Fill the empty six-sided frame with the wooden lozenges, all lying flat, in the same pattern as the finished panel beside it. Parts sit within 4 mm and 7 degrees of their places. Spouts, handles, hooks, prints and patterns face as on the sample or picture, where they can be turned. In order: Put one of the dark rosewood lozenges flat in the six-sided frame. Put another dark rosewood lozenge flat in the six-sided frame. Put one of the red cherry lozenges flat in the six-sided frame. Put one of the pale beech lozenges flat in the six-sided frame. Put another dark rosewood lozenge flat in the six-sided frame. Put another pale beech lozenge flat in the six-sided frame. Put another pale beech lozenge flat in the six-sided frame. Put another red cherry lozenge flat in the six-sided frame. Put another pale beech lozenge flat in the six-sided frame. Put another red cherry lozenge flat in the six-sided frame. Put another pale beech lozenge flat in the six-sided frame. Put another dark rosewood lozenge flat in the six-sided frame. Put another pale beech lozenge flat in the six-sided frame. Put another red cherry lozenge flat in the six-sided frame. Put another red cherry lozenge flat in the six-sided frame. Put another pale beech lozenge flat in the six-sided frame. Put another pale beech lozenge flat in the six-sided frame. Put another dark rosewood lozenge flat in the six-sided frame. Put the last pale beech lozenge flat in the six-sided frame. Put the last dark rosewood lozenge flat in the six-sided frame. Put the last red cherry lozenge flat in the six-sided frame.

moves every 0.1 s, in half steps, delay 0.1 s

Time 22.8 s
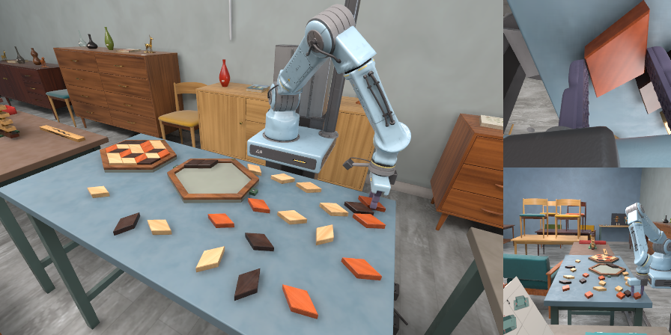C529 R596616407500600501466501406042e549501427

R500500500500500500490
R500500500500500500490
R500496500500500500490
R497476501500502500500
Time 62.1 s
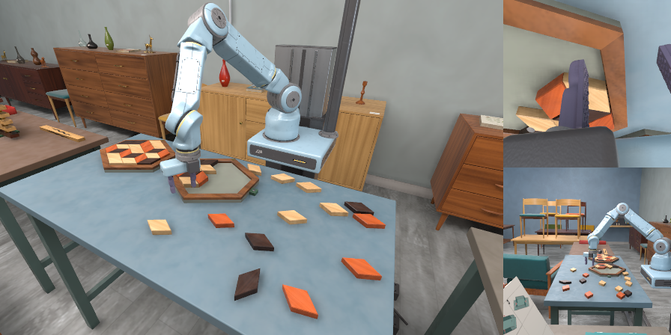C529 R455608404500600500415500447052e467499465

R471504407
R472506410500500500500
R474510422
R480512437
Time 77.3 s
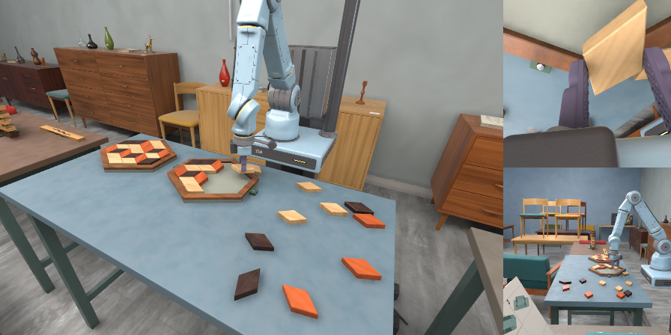C529 R492605429500600500486500599041e505478458

R413504496501510503500e451518507
R430506498500510500500e461516504
R453508499500510500500e473514499
R471510498500508500500e483512498
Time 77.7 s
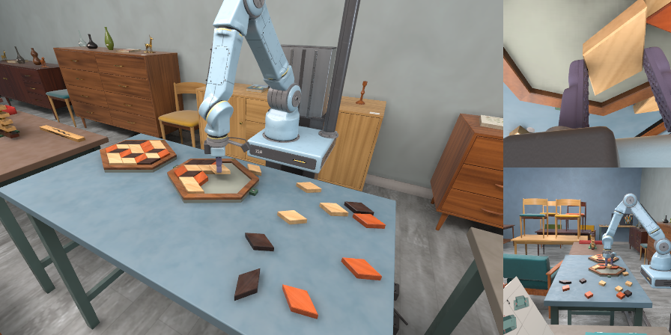C529 R473606429500600501493499600041e493482460

R487506500
hold
hold
hold
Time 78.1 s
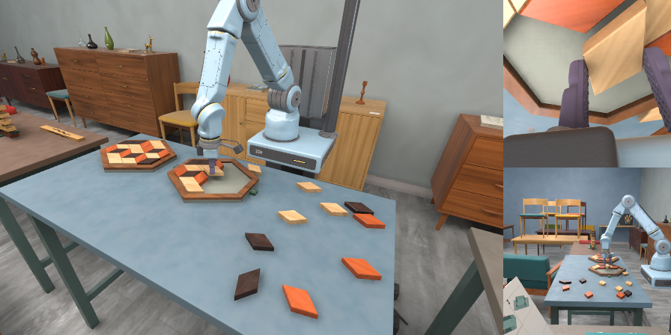C529 R469607429500600501497499600041e491484459

R501510498499500502500
R501518498
R496520503
R490516506500500500510
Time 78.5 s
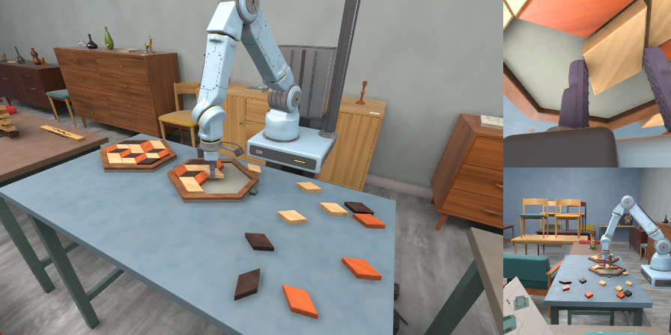C529 R469610428500600500497500600041e491485458

R491510504500500500505
hold
hold
hold
hold
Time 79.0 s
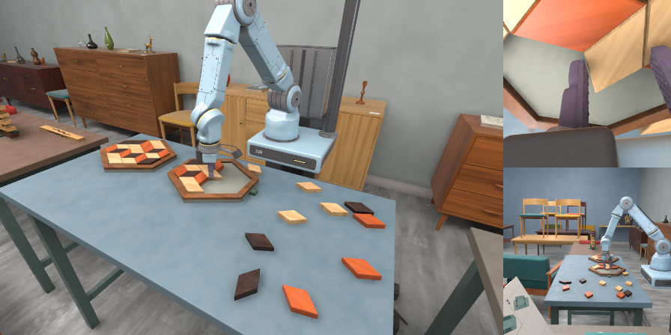C529 R467612429500600500497500600047e489486457

R502490496
R503482490500500500505
R511482472500502500500
R523486453
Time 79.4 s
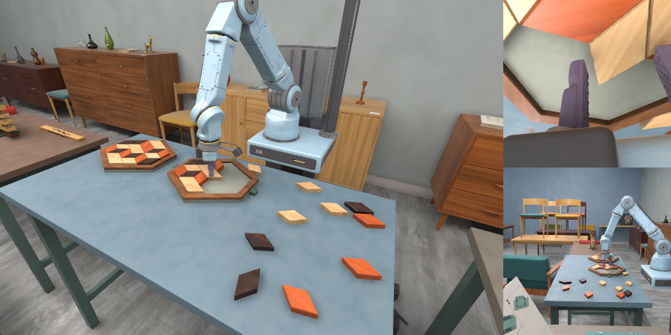C529 R468609428500600500497500600052e490485458

R536492433500502500500
R542496418500504500500
R546500411
R547500409498502499500
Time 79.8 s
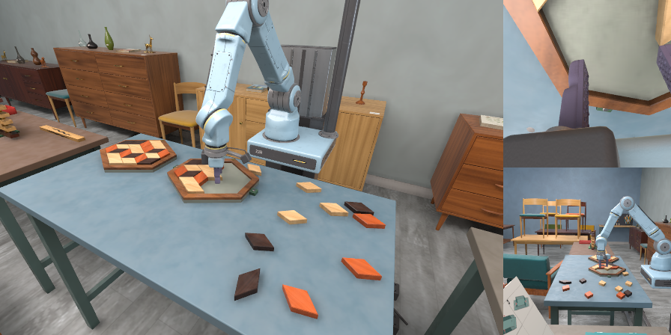C529 R476608412500600501499499600052e497486451

R546500411498504499500
R546500411
R546500411500502500500
R546500411500502500500
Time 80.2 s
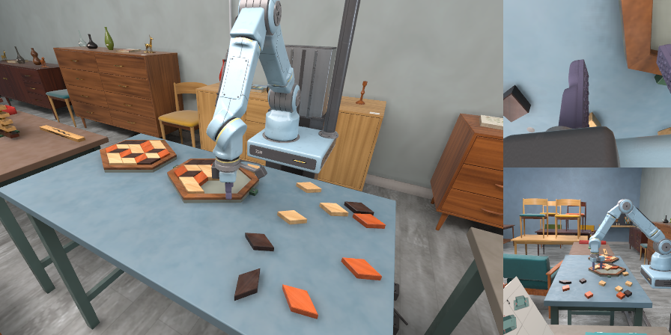C529 R486608392500600500501500600052e505492441

R546500411500504500500
R546500411
R545502413498502499500e525542459
R544506415498502499500e522546460
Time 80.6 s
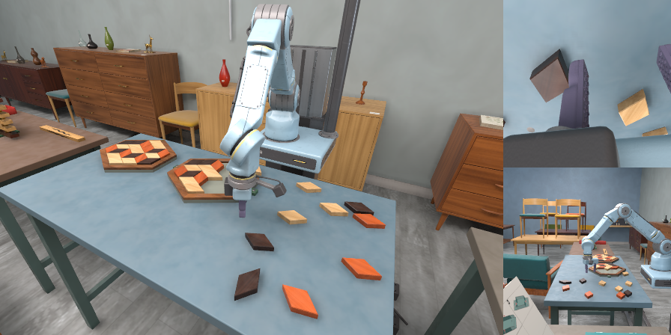C529 R497608372500600501504499600052e513500431

R538510425499502502500e523546462
R533514440499504502500e522544469
R522516460
R513514475
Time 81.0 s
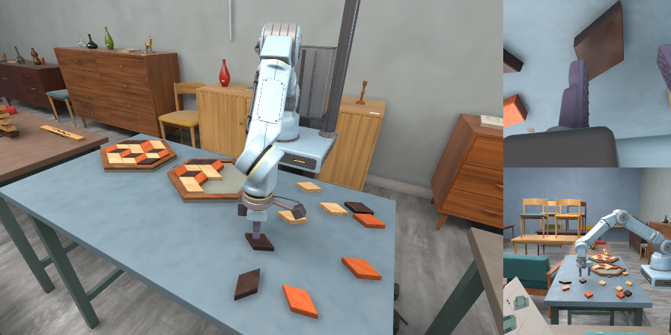C529 R505610357499600500506500600052e518510422

R506508489
hold
hold
R498516499500502500500
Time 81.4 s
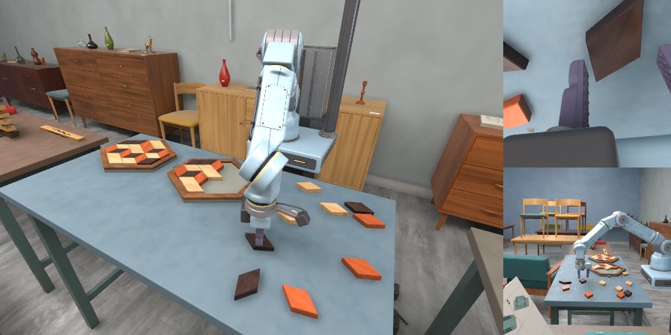C529 R506612355499600500506500600052e519513420

R498528499501502498460
R500522500501502498460
R500506500500502500460
R500500500499500502460
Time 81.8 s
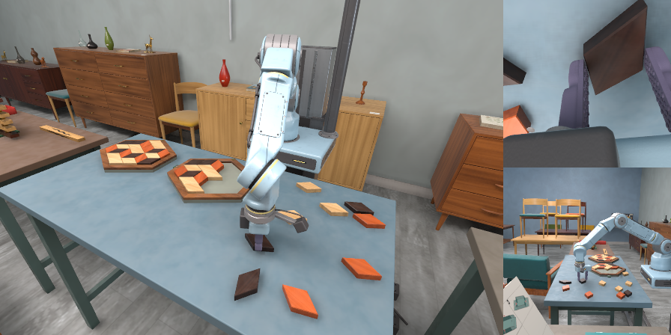C529 R506616355500600501508499600042e518516419

R500500500500498500490
R500500500500500500490
R500496500500500500490
R499478502500494500500
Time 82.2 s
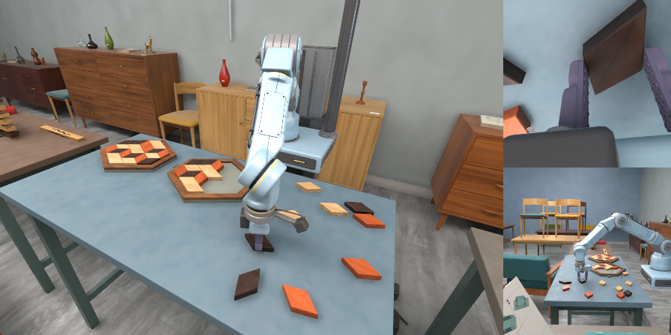C529 R506616355500600501508499600041e519516419

R496458507500488500500
R487454525500476500500
R478464545500466500500
R465478568500464500500
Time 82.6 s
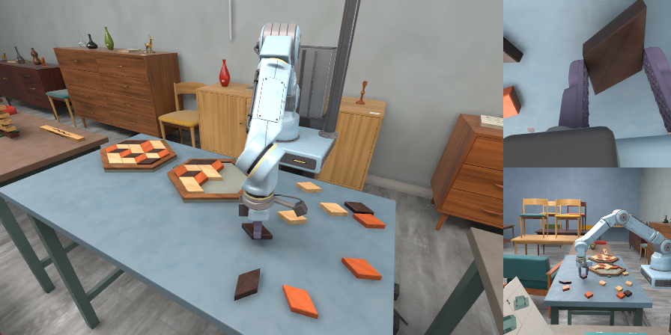C529 R504608359500600500494500600041e518510423

R459488583500464500500
R456494590500462500500
R454498593500462500500
R454500593503462499500
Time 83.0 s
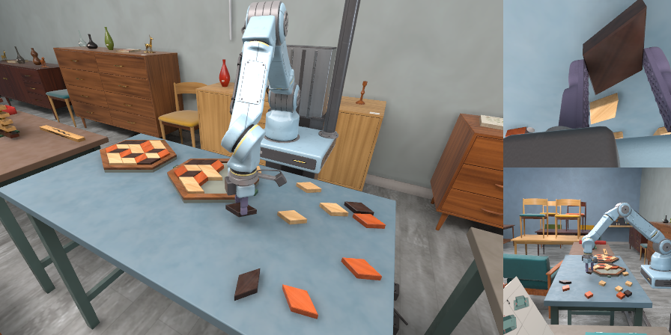C529 R495605377500600500465500594041e509498433

R454500593503462499500
R454500593500464500500
R454500593500464500500
R453500591500464500500
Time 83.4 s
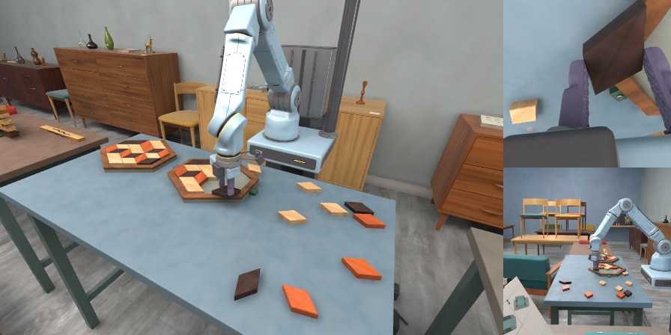C529 R484605398500600500440500580041e500490445

R457502588500462500500
R462506577502462501500
R468508562502464501500
R477508542500470500500
